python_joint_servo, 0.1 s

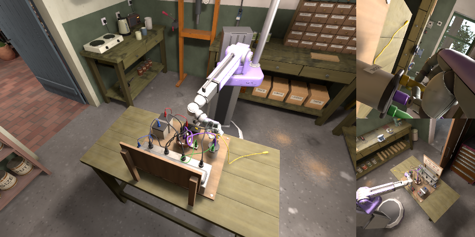R joints 33 76 103 -105 82 2, 676 -157 982, 91 22 -36, -23 97 1, 0, tips 16 37 104, 19 58 103, 7 33 70, -8 29 64, -17 31 57. Torso joints 705. Base. Camera 1270 -298 1762, -69 -9 -72, -11 99 -2
arm.servo_j([0.574, 1.331, 0.103, -1.830, 1.425, 0.034])
arm.gripper.move(0.000)
arm.move_thumb(0.016, 0.037, 0.104)
arm.move_index(0.019, 0.058, 0.103)
arm.move_middle(0.007, 0.033, 0.070)
arm.move_ring(-0.008, 0.029, 0.064)
arm.move_little(-0.017, 0.031, 0.057)
torso.move(0.705)
base.move(0.000, 0.000, 0.000)

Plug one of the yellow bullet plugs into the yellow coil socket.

arm.servo_j([0.574, 1.334, 0.103, -1.827, 1.425, 0.030])
arm.move_thumb(0.014, 0.037, 0.103)
arm.move_index(0.019, 0.059, 0.103)
arm.move_ring(-0.008, 0.030, 0.064)
arm.move_little(-0.017, 0.031, 0.058)
